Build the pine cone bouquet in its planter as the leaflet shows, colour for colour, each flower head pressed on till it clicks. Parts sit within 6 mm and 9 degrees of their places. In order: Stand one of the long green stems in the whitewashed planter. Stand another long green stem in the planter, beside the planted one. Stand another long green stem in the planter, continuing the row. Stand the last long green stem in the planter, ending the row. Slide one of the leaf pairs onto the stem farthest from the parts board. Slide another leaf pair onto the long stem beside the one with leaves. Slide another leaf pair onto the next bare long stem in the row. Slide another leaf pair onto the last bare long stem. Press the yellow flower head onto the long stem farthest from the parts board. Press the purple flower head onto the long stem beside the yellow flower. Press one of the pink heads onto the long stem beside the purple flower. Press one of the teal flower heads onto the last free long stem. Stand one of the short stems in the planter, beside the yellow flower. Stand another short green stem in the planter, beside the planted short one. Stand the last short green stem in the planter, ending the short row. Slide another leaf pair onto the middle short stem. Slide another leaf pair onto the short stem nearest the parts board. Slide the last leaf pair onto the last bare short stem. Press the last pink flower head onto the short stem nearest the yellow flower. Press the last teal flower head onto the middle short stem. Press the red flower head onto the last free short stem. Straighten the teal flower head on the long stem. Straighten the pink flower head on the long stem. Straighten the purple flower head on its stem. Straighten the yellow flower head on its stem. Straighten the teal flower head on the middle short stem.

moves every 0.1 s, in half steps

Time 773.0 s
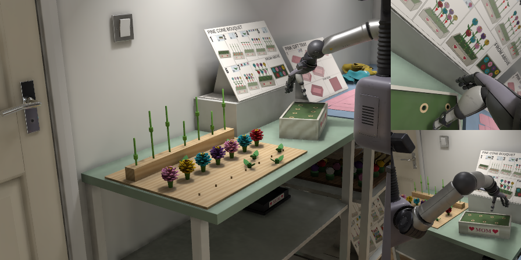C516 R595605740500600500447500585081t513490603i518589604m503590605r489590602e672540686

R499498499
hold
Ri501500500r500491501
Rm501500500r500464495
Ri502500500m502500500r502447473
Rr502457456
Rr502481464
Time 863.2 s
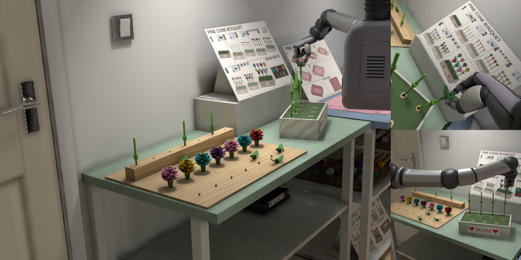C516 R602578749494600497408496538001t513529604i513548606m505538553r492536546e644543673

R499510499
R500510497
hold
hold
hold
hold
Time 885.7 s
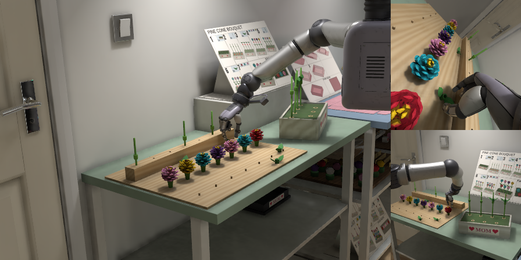C516 R526628672500600500413500451018t512518604i512560605m505537562r492534555e605542674

R500532497t500504500i500496500
Ri500496500
Rt500504500i500496500
Ri500496500
Rt500504500i500495500
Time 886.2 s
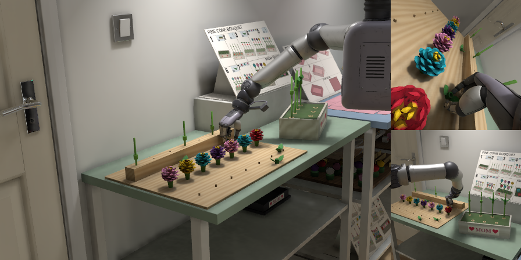C516 R526632672500600500413500452010t512523604i513555605m505537562r492534555e604545674

Rt500504500i500495500
Ri500495500
Rt500504500i501495500
Rt500504500i501495500
Rt500501500
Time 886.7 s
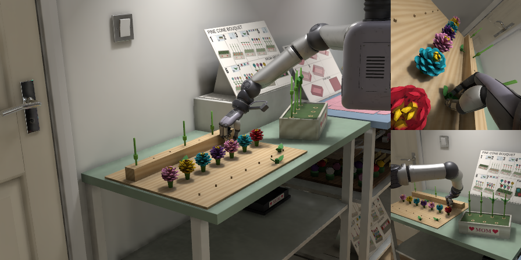C516 R526632672500600500413500452003t512528605i513549606m505537562r492534555e604545674

Rt501504499i501495498r500500499
Rt501508497i501492496m500500497r500500498
Rr500500497
Rt501509497i501492497
Ri501492498m500500497r500500498
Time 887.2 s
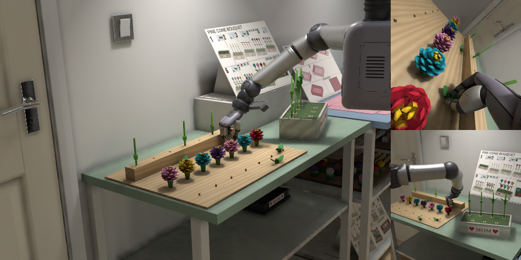C516 R526632672500600500413500452001t513528604i514547605m505537560r492534553e604545674

Rr500500498
Rm500500497r500500498
hold
R501490499m500500498r500500498
R501478499
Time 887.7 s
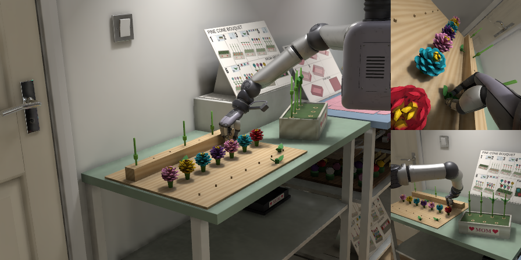C516 R526632672500600500413500451001t513529604i513547605m505537556r492534550e604544674

R507454504501502501500m500500498r500501498
R518424510501506501500
R534400522500512500500
R547386531500518500500m500501498r500501499e587448508
R557382538500522500500e604462504
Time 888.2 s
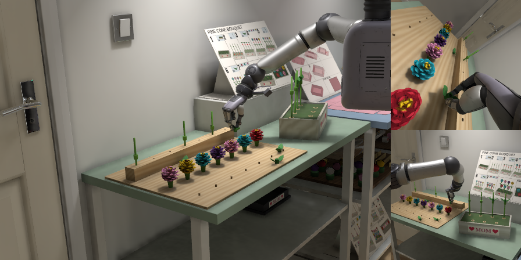C516 R531617675500600500410500456001t513529604i513547605m505537554r492535548e613536675

R565382542500528500500
R569386546499534499500
R572390546499540499500
R573398547499544499500
R575404548500546500500e594602479
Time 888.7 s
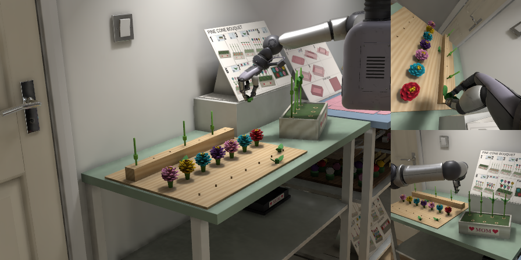C516 R545593685499600500402499479002t513529604i513547605m506538553r492535547e638538674

R577410552501548499500e570596476
R582414558501550499500
R588418563500550497500
R596422567500548497500
R600430571500544497500
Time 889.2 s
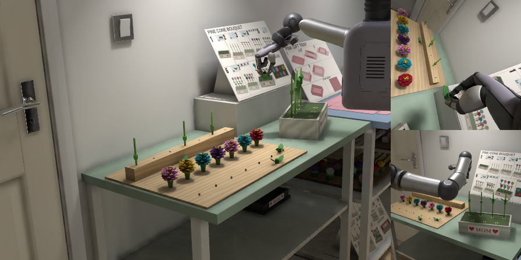C516 R561576697499600500401499513001t513529604i513547605m506538553r492535547e650555669

R606440573500538497500
R609454573501532499500
R610472575501526499500
R602496569501520499500
R584522556500516497500e513530482
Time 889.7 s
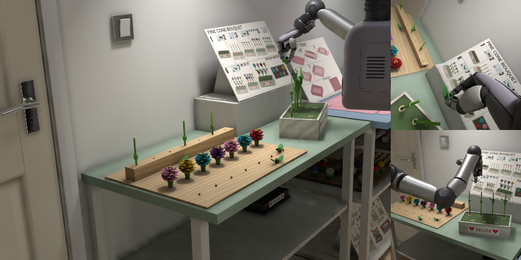C516 R581567711499600501406499534001t513529604i513547605m506538553r492535547e654562665

R559538539500510497500
R531542520
R512534508
hold
hold
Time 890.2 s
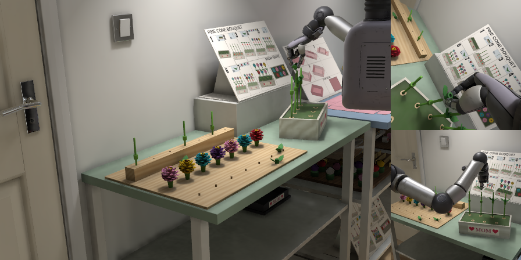C516 R590574718500600500408500539001t513529604i513547605m506538553r492535547e656566663

hold
hold
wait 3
R503506500496500507500
R507512501494498516500
R508516500494498516500e512512487
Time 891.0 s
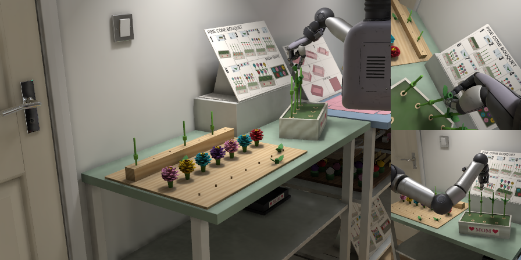C516 R591575718497600499408497539001t513529604i513547605m506538553r492535547e657567662

R504514498e514502491
R499512499
R497510500
R497510500
R499510499
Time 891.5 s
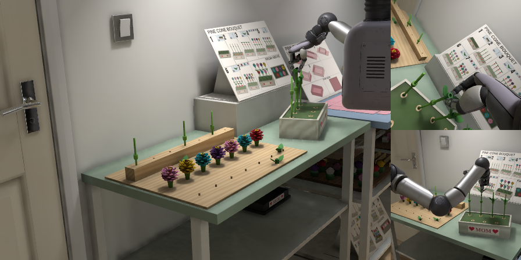C516 R591578718492600497408494538001t513529604i513547605m505538553r492535547e659568661

hold
hold
hold
R497510497
R497522497
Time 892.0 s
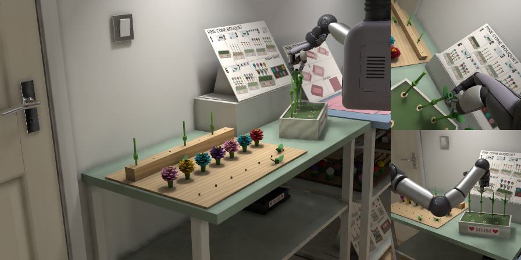C516 R591580718492600497408494538001t513529604i513547605m505538553r492535547e659568660

R496538496
R497548495
R497548495
R498540496
R499528499
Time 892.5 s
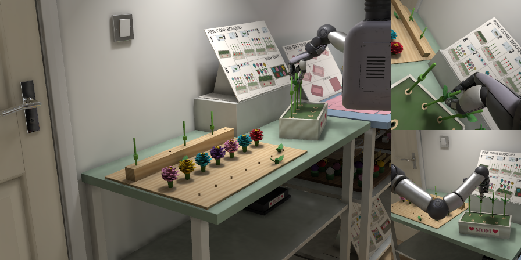C516 R590589717492600497408494538001t513529604i513547605m506538553r492535547e660571658

R499518499500500500500
hold
hold
R499500499
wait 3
Rt500506499i501493498r500501499
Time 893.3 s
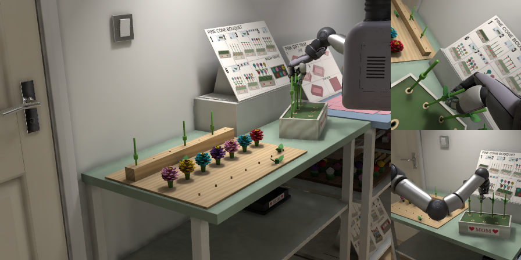C516 R590591718492600497408494538001t513529604i513547605m506538553r492535547e660571657

Rt500502499i500498499r500501500
Rt500499500i500501500r500499500
Rt500498500i500502500r500499501
Rt500497500i499503500
Rt500496500i499504500
Rt500494500i499508500m500498503r500499503
